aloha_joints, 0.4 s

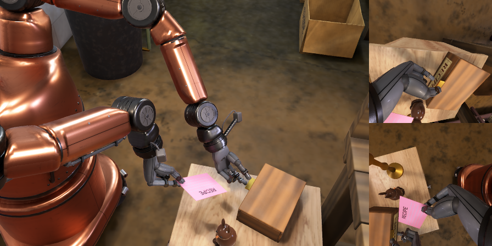R joints 28 76 51 104 70 -67 48, 539 -65 714, 74 28 -61, -47 -45 -76, 0, tips 13 31 105, 14 41 105, 5 38 53, -9 36 47. L joints 10 85 12 65 37 -7 98, 684 65 619, 88 -41 -22, 21 -9 97, 11, tips 12 -22 105, 13 -56 105, 5 -36 63, -9 -34 55. Torso joints 18. Camera 704 -479 1394, -23 64 -73, 94 33 0
[0.183, 1.491, 0.201, 1.132, 0.642, -0.115, 1.707, 0.14, 0.012, -0.022, 0.105, 0.013, -0.056, 0.105, 0.005, -0.036, 0.063, -0.009, -0.034, 0.055, 0.487, 1.319, 0.888, 1.809, 1.215, -1.161, 0.845, 0.00, 0.013, 0.031, 0.105, 0.014, 0.041, 0.105, 0.005, 0.038, 0.053, -0.009, 0.036, 0.047, 0.018]

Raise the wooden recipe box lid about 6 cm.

[0.146, 1.506, 0.154, 1.082, 0.682, -0.078, 1.718, 0.12, 0.012, -0.025, 0.105, 0.013, -0.054, 0.105, 0.005, -0.036, 0.063, -0.009, -0.034, 0.055, 0.487, 1.318, 0.888, 1.809, 1.215, -1.161, 0.845, 0.00, 0.016, 0.041, 0.101, 0.014, 0.039, 0.104, 0.005, 0.038, 0.053, -0.009, 0.035, 0.047, 0.018]
